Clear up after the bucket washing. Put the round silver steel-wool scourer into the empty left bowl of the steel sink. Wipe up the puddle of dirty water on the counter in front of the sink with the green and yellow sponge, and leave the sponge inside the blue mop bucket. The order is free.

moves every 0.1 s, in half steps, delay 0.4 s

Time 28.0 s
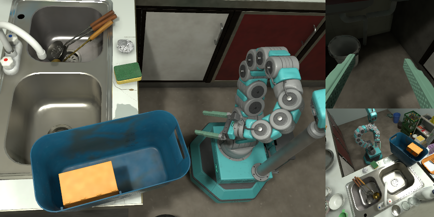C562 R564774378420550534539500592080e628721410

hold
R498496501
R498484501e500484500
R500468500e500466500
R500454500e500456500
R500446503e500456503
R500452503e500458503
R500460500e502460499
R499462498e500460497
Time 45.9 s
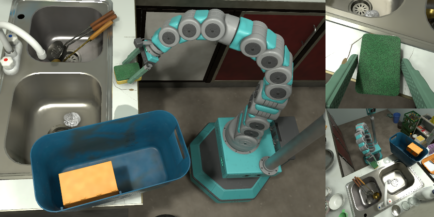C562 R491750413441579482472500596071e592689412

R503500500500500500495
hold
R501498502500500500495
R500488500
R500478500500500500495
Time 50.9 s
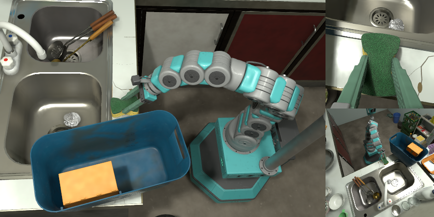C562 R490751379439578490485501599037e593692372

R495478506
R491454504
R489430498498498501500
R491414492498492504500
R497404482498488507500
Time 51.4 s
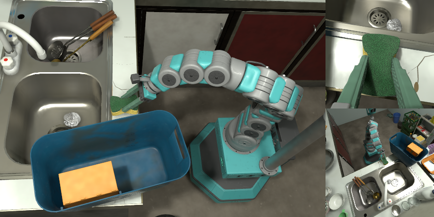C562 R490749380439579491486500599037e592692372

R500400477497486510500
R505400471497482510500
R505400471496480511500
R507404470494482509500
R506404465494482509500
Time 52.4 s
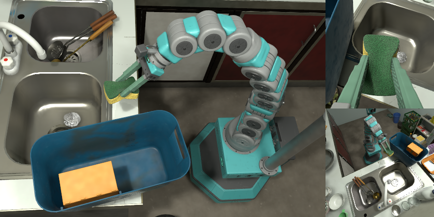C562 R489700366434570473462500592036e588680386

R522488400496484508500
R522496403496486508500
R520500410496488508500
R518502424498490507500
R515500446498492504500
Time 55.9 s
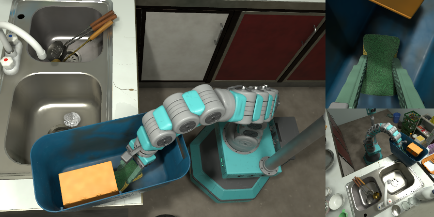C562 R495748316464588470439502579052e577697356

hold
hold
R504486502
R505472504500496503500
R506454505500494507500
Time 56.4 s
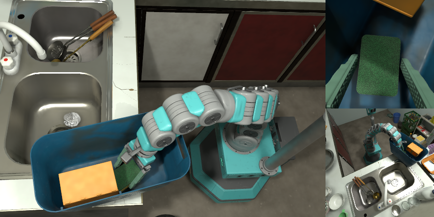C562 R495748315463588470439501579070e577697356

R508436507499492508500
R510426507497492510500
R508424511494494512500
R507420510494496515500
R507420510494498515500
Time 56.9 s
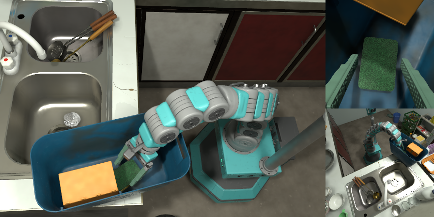C562 R496738316461587469436499577070e578694359

R504422512491500514500
R504422515488502514500
R504420512488502514500
R502418513486504515500
R501422514482506516500
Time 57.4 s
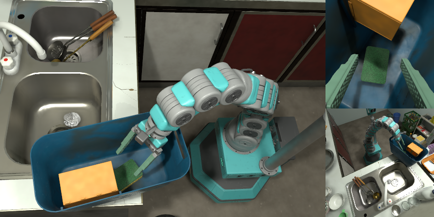C562 R497720318452580464434495575070e582688364

R504424515482506516500
R510430517485506514500
R516440518489506508510
R528444521492504506500
R538446527
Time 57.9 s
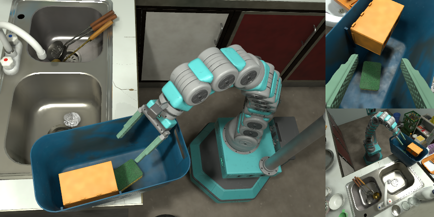C562 R498697322440566455438497578070e588682371

R537458522
R524476515500500500500
R510490507
R504496505
hold
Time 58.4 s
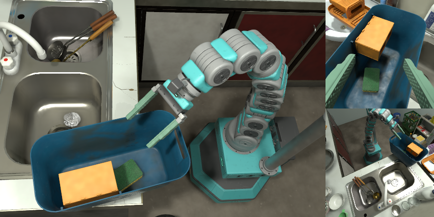C562 R505682327435560453440498580080e595678376

hold
hold
hold
hold
hold
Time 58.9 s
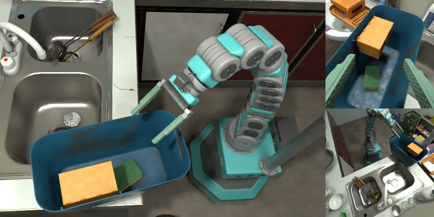C562 R506681328435560453440498580080e595678377

hold
hold
hold
hold
hold
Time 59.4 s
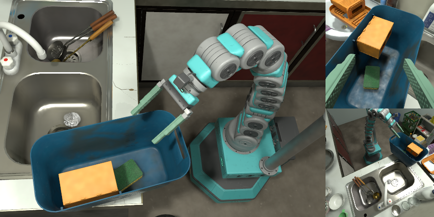C562 R506681328435560453440498580080e595678377

hold
hold
hold
hold
hold
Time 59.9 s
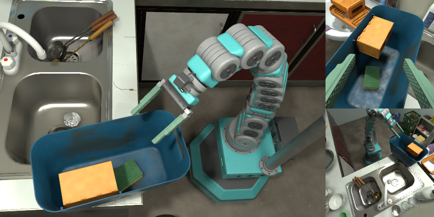C562 R506681328435560453440498580080e595678377

hold
hold
hold
hold
hold
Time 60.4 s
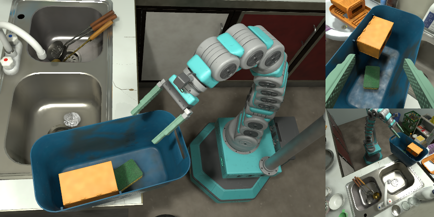C562 R506681328435560453440498580080e595678377

done
